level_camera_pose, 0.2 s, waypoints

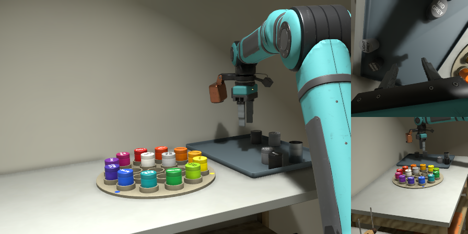R 225 250 1316, -1 100 -1, -51 -1 -86, 60. Camera 362, -1 17 99, 100 5 0
R556563579499600499449499414060

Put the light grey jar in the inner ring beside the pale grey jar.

R571563589500600500451500413060
